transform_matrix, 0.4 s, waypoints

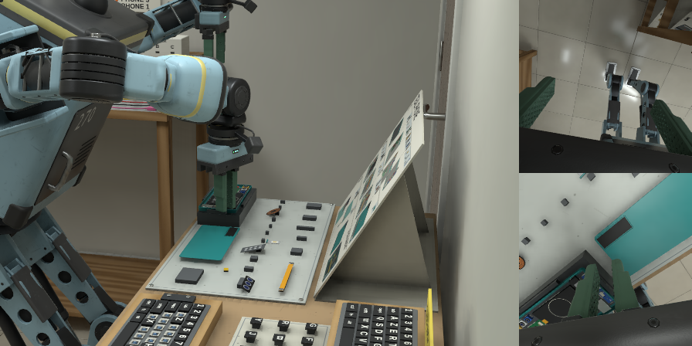R 453 -218 909, 0 0 -100, -46 -89 0, 16. L 329 231 1105, 0 0 -100, 0 -100 0, 110. Base. Camera 757 -1616 1405, -16 94 -29, 98 17 1
right matrix: 0.889 -0.457 0.003 0.453 -0.457 -0.889 0.002 -0.218 0.001 -0.003 -1.000 0.909; gripper: 0.016
left matrix: 1.000 0.000 0.000 0.329 0.000 -1.000 0.000 0.231 0.000 0.000 -1.000 1.105; gripper: 0.110
base: 0.000 0.000 0.000

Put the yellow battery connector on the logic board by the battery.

right matrix: 0.525 -0.851 0.000 0.478 -0.851 -0.525 -0.004 -0.328 0.003 0.003 -1.000 0.908
left matrix: 1.000 0.000 -0.001 0.329 0.000 -1.000 0.000 0.231 -0.001 0.000 -1.000 1.105
